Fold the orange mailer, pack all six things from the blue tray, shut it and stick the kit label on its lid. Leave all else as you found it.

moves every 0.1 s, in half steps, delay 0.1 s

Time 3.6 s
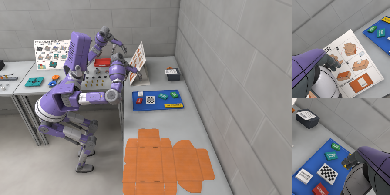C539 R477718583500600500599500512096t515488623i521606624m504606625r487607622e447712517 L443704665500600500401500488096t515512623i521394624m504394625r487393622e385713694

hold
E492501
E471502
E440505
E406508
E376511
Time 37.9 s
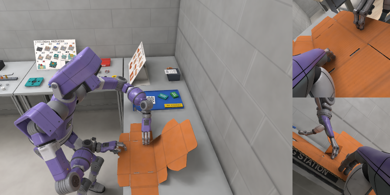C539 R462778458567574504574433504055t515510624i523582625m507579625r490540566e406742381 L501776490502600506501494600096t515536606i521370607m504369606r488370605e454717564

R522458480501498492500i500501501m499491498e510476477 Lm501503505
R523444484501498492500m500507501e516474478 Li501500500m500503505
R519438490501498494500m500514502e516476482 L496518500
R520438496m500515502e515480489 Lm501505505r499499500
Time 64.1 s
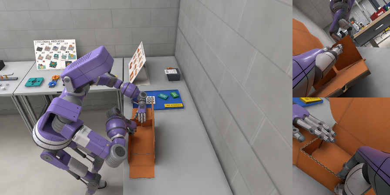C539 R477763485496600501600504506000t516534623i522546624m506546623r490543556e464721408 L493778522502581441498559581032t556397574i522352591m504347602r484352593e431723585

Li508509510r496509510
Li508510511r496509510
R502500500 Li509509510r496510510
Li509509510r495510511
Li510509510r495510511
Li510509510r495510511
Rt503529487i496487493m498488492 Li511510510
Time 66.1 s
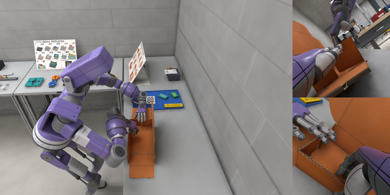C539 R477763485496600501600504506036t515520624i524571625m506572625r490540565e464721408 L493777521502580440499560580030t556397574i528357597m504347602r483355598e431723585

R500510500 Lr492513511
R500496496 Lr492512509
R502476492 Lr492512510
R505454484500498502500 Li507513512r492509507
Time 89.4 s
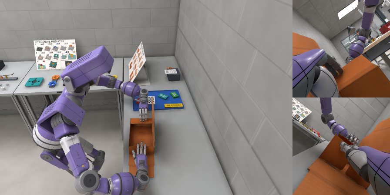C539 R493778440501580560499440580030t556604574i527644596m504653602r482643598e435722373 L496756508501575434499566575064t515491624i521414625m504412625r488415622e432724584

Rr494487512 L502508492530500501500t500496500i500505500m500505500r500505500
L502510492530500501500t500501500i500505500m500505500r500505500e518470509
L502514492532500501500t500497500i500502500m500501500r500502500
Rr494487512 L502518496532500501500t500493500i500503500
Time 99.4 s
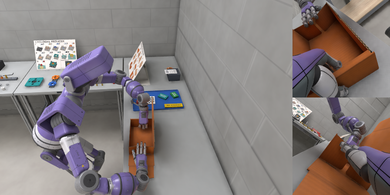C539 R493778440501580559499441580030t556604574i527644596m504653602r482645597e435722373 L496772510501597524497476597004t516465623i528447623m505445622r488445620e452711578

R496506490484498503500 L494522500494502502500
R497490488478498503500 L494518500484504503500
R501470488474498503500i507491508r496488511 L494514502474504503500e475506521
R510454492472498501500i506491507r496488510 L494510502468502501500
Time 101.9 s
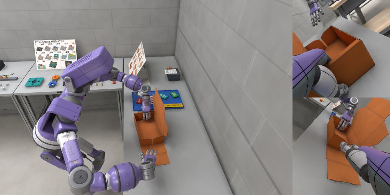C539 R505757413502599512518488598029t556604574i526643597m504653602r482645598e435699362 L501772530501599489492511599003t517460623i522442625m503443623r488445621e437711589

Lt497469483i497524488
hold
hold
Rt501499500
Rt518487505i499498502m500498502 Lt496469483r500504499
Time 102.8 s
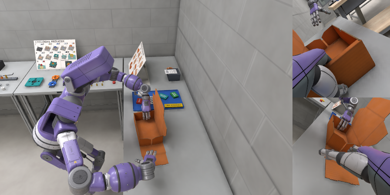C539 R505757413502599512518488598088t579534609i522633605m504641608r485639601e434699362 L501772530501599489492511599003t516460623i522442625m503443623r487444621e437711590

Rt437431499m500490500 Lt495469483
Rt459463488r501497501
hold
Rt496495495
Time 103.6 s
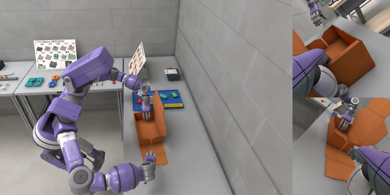C539 R506759410502599512512487598096t515464606i521630606m504631608r488631605e436700363 L501772530501599490493511599003t516460623i522442625m503443623r487444621e437711589

R524536443498470500500 L502502498500510502500
R520532451498474500500 L502502498500510502500
R514522463498482500500 L500502500500510500500
R507512480498490500500 L500502500500510500500
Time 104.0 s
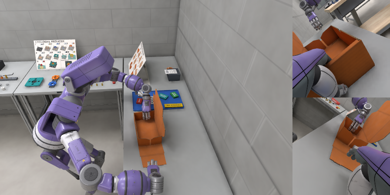C539 R510765400500599513494487599096t515464606i521630606m504631608r488631605e445704370 L501772530500599490499510599003t516460623i522442625m503443623r487445621e439712588

L500502500500510500500
R500502498
hold
hold
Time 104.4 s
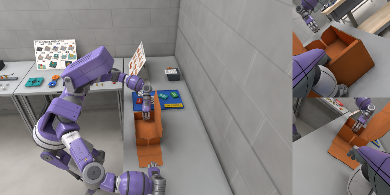C539 R510766399499599512493488599096t515464606i521630606m504631608r488631605e446705371 L501772530500599490503510599003t516460623i522442625m503443623r487445621e440712587

hold
R514510501500496500500 L498504502492498500500
R528520503500494500500 L498504504484494501500e488502507
R526530505498494500500 L498506506476488501500
R514530503 L498508508472486499500
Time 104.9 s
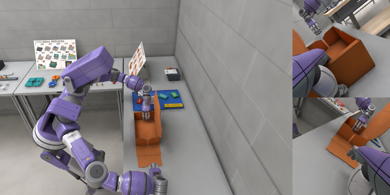C539 R514768399499599512490488599096t515464606i521630606m504631608r488631605e451706376 L501772530500599483501517599003t516460622i522442625m503443624r487444621e438712589

R504522502 L496508508472486499500t497470483i498523488m502510494
R502510502498500500500 L498510508476486499500
R500502508 L498510504484490501500
R499498520e496494494 L498508502490494500500
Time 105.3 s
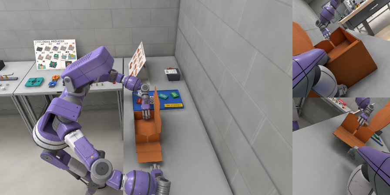C539 R514772399499599510489489599096t515464606i521630606m504631608r488631605e452708378 L500772531504594465492535593003t514460622i521442625m504441624r487441622e433715590

R496498540e492494490 Lt499470485
R494496558502500500500
R493498564
R494498556504500500500
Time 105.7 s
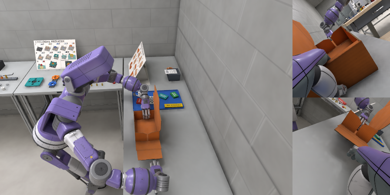C539 R513772409499599511489489599096t515464606i521630606m504631608r488631605e451707376 L500772531505593463490537592003t514460622i521442625m505441624r487441622e432715590

R495500534
R499500514
hold
Lt500470484i499522489
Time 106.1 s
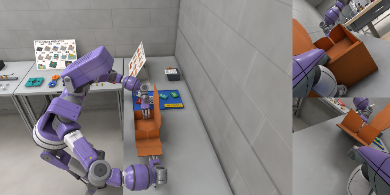C539 R513771415499599512489488599096t515464606i521630606m504631608r488631605e450708376 L500772531505593463490538592003t514460623i521443625m505441623r487441622e432715590

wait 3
R502500498
hold
hold
Lt501470484r501508497
hold
L500506498506500502500t500484493i500512495m500506497r500504498
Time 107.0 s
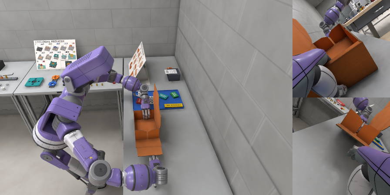C539 R513771414499599512489488599096t515464606i521630606m504631608r488631605e450708376 L500772531505593463490538592003t514460622i520442625m505441623r487441622e432715590

L500504494514500503500t499500500i500501500m500501500r501500500
L500502490524500505500t500501500i500499500m500499500r500499500
L499498486532500505500t500501500i500498500m500498500r500498500
L501492486536500504500t500501500i500498500m500497500r500497500
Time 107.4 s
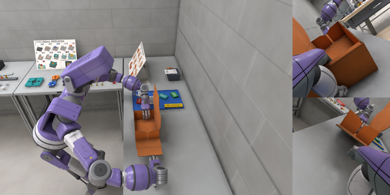C539 R513771414499599512489488599096t515464606i521630606m504631608r488631605e450708376 L500772530503597475490526596007t514463623i520441625m504441624r487440622e434712590

L501486488534500505500t500501500i500497500m500497500r500497500
L503482488532500503500t500511500i500490500m500491501r500490500
R500498502 L501482488530500503500t501520500i500485500m500485501r501489500
R498490508506500502500 L501488488528500503500r501489500e532480489
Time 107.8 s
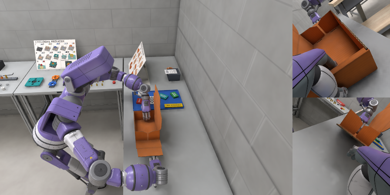C539 R513771414499599512489488599096t515464606i521630606m504631608r488631605e450708376 L500770529500600499490501599019t514468623i521435625m504434624r487434622e439708589

R499478516514500501500 L502496490524500503500t501510501m500493501r501492500
R497470524520500501500 L502508494516500501500
R497464528522500503500 L500522496508500502500
R497468528518500503500 L500528500r500500499
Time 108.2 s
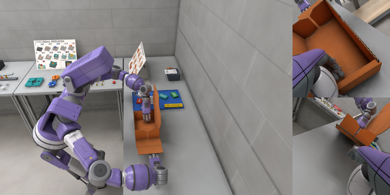C539 R513766419498597522489478597096t515464606i521630606m504631608r488631605e450709376 L501769527499599513490487599043t515483624i521425625m504424625r488424622e444707587

R499476522514500501500 L498534502
R499486514 L498532504502500500500i501498501
R500494506504500500500 L498524506m499499501
Rm500501499 Li500496502m499497501
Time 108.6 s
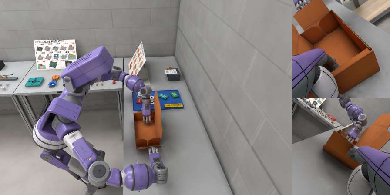C539 R512762423497595530490470595096t515464606i521630606m504630609r488631605e450709376 L501772526499599512489488599041t515482624i521427624m505427624r488424621e444708586

Li500495502
Lm499496501
Rm500501498 Li500494502
Rm500502498 Li500493502m500496501
R504500504 Lm500496502
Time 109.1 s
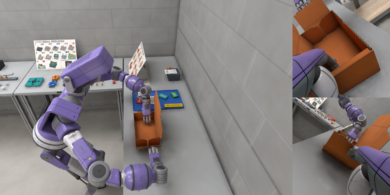C539 R512762423497595531490469595096t515464606i521630606m504629608r488631605e450709376 L501772527499599512489488599041t515482624i521427625m503425625r488424621e443708587

Li500492502
hold
Rm500501500 Li499491501
hold
R502500502t500503503i500497503m500498503r500496503
R500496506502500502500t500508508i500492508m500492508r500491508 Li499490501
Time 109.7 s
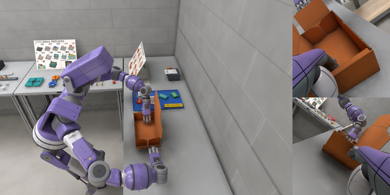C539 R512762423497595531490469595096t515464606i521629607m504630608r488631605e450709376 L501771527499599512489488599042t515482624i521427625m504424625r488424621e443708587

R498492510504500502500t500512510i500489510m500488510r500487510 Lm501497501
R499490514506500502500t500510508i500488509m500487509r500487509 Li499489501
R499488514508502502500t500508505i500486509m500487508r500487509
R497486518510502502500t500505503i500487508m500488507r500488507e496496494 Li499489501
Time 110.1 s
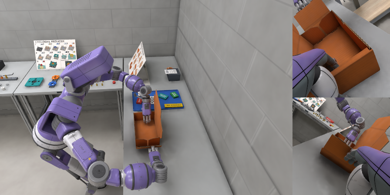C539 R511760426496594535490465593096t515476617i521616618m504615620r488615617e449709376 L501771527499599512489488599043t515482624i521426625m504424625r488424621e443708587

R497484522512500501500t500504502i500488507m500489506r500488505 Li499489501
R497482530514500501500t500504502i500487504m500489503r500487502 Li499488501
R498482538516500501500t500505503i500487502m500489501r500489501 Lm500498501
R498482542516500501500t500508504i500491501m500489500r500488500
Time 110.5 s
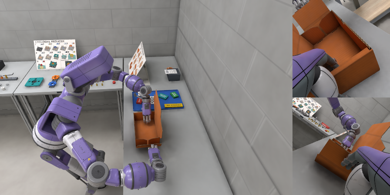C539 R510756432496590544491456589096t515482620i521599625m504600626r488600622e449710376 L501771527499599512489488599043t515482624i521426625m504423625r488424621e443708587

R498482544516500501500t500510504i500495500m500490500r500495500 Li499488501m500499501
R498484542516500501500t500513503i500495500m500495500r500495500 Li499487501
R498488540516500501500t500511502m500498500r500497500
R498492542518500503500t500510501i500497500
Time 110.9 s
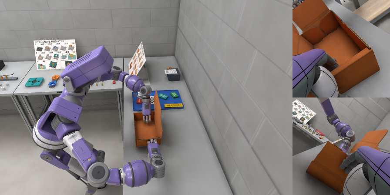C539 R509752440495584554492446584080t515495624i521591626m504590626r488592622e448713377 L501771527499599512490488599043t515482624i521426625m504424625r488424621e443708587

R498494544518498503500t500505500 Li499486501
R500498544518500501500t500504500e505516514
R500498542516500501500t500504500 Lm500500501
R498502538514500501500t500507501i500495500m500498500
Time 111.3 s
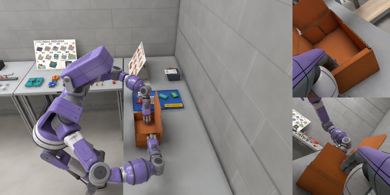C539 R508751450494577564492436576074t515501625i521590626m504590626r488591622e449716380 L501771527499599512490488599043t515482624i521426625m504423625r488424621e443708587

R498506538514500501500t500518500i499489500m500495499e499534522 Li499485501
R498512540514500501500t501524499i499486500m500493499
R500512538512500501500t500496499i500504500m500503500
R500510536510500502500 Li499484501
